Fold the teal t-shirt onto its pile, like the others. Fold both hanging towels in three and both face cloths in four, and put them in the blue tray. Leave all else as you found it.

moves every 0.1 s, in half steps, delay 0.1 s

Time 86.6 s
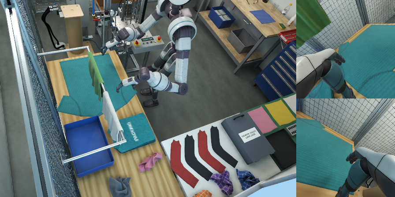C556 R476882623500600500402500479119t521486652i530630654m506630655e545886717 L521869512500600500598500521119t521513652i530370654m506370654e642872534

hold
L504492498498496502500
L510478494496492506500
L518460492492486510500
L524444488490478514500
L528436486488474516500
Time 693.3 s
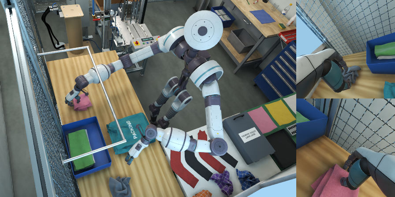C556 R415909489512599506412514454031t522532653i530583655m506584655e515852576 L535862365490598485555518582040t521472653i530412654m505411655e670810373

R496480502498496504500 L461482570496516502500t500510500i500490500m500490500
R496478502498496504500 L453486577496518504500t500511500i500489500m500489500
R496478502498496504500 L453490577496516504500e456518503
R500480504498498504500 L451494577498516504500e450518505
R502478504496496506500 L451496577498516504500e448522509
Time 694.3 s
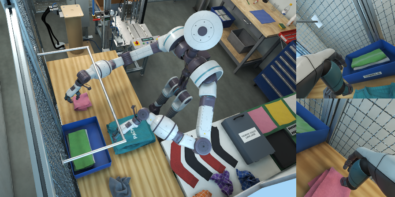C556 R414897492501600500418501443030t522532653i530583655m506584655e516853586 L511857403479596483574527561070t521487653i530397655m505397655e647821377

R508480524494488506500 L443504571498512504500e438524523
R510482524494488506500 L443508569498512504500e438524523
R510484526492488508500e507500550 L441506569498514504500e438524525
R510484526492488508500 L441504569498514504500e440520527
R508486526492486508500 L441504569498512506500e440518529
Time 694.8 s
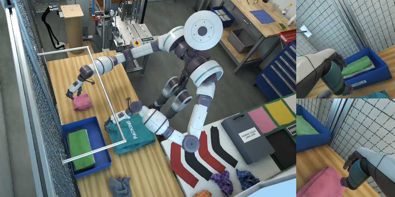C556 R416892497493600494425491435030t522532653i530583655m506584655e519854598 L496859422475595483580530552070t521487653i530397655m505397655e630827383

R510492526492486506500 L441506567498512506500e440518531
R512496526492486506500 L439510565498514504500e442518533
R510496528492482508500 L437510565498514504500e442514535
R508498526490480506500 L437512565498512506500e444514537
R510504528490480504500 L439522561498510504500e446518539
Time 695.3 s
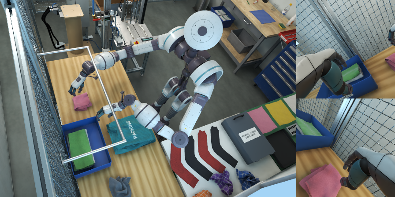C556 R419889504487598486436481426030t522532653i530583655m506583655e522853610 L480860440469594485584534541070t521487653i530397655m505397655e613831392

R512504528490478504500 L439530561500512504500e449518541
R512500528492478504500 L439530557500512504500e451516541
R512498526490480504500 L439532555498512506500e453516543
R514504528490480504500 L439540555498510504500e455518543
R512502528490478504500 L439542553500510504500e457518545
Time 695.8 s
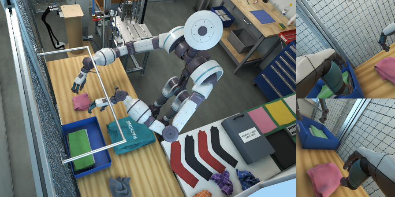C556 R422889511486596476452472417030t522532653i530583655m506583655e524851620 L463867456465593487587537532070t521487653i530397655m505397655e599835403

R510498528492478504500 L439542551500512504500e459516546
R512500528492480504500 L441544545500512506500e463514546
R512502522492484504500 L454540535500508504500
R508498516494488502500 L468528526500506504500
L484514514
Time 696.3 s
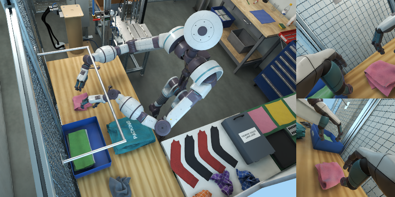C556 R425889517487593466469464412030t522532653i530583655m506583655e528851626 L447878469462592489589540524070t521487653i530397655m505397655e588839415

R502502502
L500500498
L500502498
R500500498 L498504500
R502502492 L488508504
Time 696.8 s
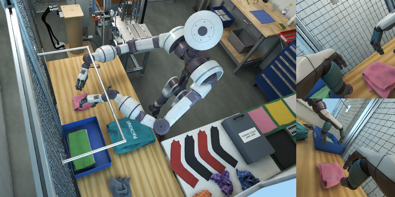C556 R426889518488593465471463412030t522532653i530583655m506583655e528852626 L445880470460591490588541522070t521487653i530397655m505397655e587840417

R506506484 L474518506
R512512474 L458530509500498500500
R514516466 L448538513e461502546
R514520466 L446544515500496500500e459504552
R512524470 L450550515e465508556
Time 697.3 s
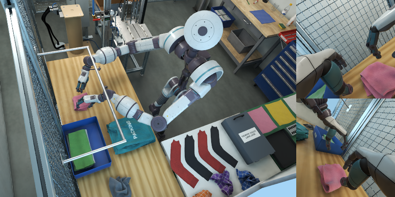C556 R428892513488593465471463412030t522532653i530583655m506583655e528853623 L437886472461592490588540523070t521487653i530397655m505397655e581841424

R510532474 L460560516e473514556
R508534478 L470560512e481516550
R506534486 L482554508e490516538
R504530492 L492542504e496514524
R500516498 L498520500
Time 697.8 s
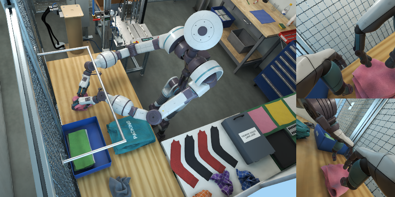C556 R430900507488593465471463412030t522532653i530583655m506583655e529857619 L427901476462592489588540525070t521487653i530397655m505397655e575843437

L500508500
hold
hold
R500502500
R500506500
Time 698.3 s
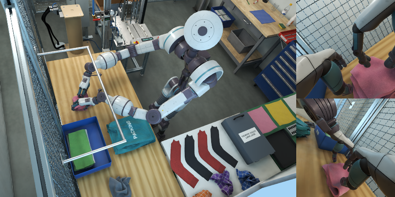C556 R430902507488593465471463412030t522532653i530583655m506583655e530858618 L427903476461591489588541525070t521487653i530397655m505397655e575844439

R500512498
R500516498
R500514498
R500514500
R500514498
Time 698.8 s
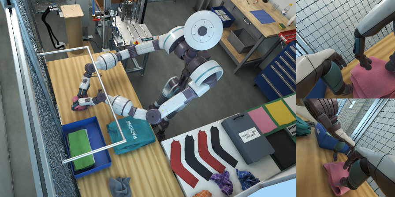C556 R430905506488593465471463412030t522532653i530583655m506583655e530859617 L427903476461591489588541525070t521487653i530397655m505397655e575844439

R500510498
R498506498
hold
R500502498
R500504498
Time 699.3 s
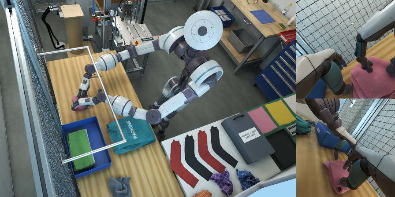C556 R430907506488593465471463412030t522532653i530583655m506583655e531859616 L427903476461591489588541525070t521487653i530397655m505397655e575844439

hold
R500504500
hold
R500504500
hold
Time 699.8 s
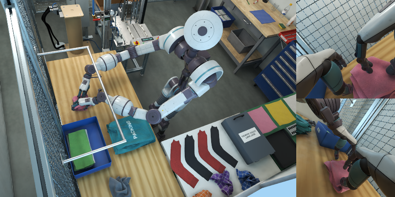C556 R430908506488593465471463412030t522532653i530583655m506583655e531860615 L427903476461591489588541525070t521487653i530397655m505397655e575844439

R500502498
Rt499501500
hold
hold
L500502500
R498502500 L500506502
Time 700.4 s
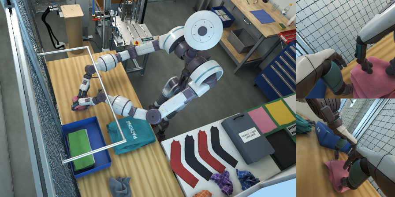C556 R430908506488593465471463412030t521533653i530583655m506583655e531860615 L427903476461591489588541525070t521487653i530397655m505397655e575844439

Rt500499501 L500510504
L500512504
L500512504
Rt500499500 L500512502
R500502500 L500510502
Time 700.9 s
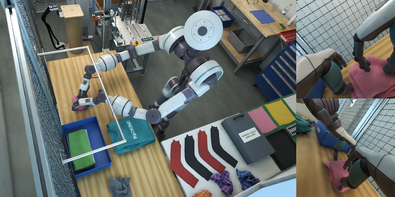C556 R430908506488593465471463412030t521533654i530583655m506583655e531860615 L427906477461591489588541525070t521487653i530397655m505397655e575846440

L500506500
Lt501501500
hold
R500502498
Rt500499499
Lt502502500
R498502500
Rt501499500 Lt502503500
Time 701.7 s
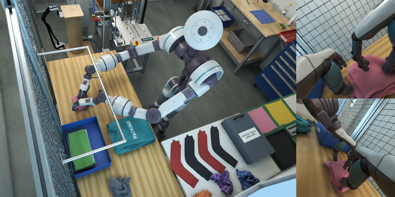C556 R430908506488593465471463412030t521533653i530583655m506583655e531860615 L427907477461592489588540525069t521486653i530397655m505397655e575846441

hold
Rt501498501
hold
Lt502503500
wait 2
L502502502
L506502504
L508504504t501503501
